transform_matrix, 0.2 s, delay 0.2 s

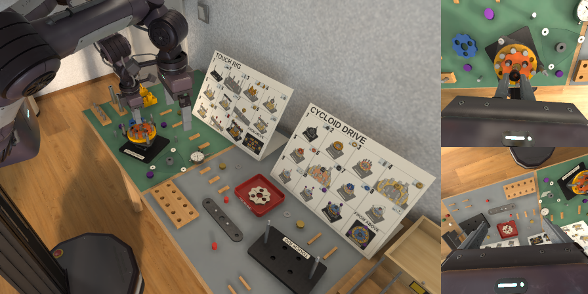R 485 -242 400, 0 0 -100, 0 100 0, 110. L 434 119 147, 0 -1 -100, 6 -100 1, 21. Base. Camera 297 -854 869, 33 65 -68, 89 -45 0
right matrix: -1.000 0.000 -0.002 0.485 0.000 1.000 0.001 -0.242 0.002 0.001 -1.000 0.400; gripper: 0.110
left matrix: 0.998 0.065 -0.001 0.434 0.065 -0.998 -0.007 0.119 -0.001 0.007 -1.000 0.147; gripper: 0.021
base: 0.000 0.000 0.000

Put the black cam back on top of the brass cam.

right matrix: -1.000 0.000 -0.002 0.485 0.000 1.000 0.002 -0.243 0.002 0.002 -1.000 0.399
left matrix: 0.998 0.065 0.002 0.433 0.065 -0.998 -0.003 0.119 0.002 0.003 -1.000 0.136; gripper: 0.000
